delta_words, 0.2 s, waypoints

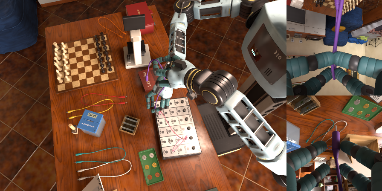R 26 860 354, -42 75 -51, 69 -10 -72, 17, tips 19 -17 129, 19 16 129, -19 14 129, -19 -14 129. L 39 551 370, -60 50 63, -72 0 -69, 0, tips 19 4 110, 19 -6 110, -19 -7 129, -19 6 129. Base. Camera 1874, -2 90 44, 100 2 0

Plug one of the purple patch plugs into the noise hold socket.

R left 2 up 1 near 2 tipaway 0 open 11t500495502i500506502m500509502r500492502 L right 0t500486487i500521478m500504499r500496499 B500500500
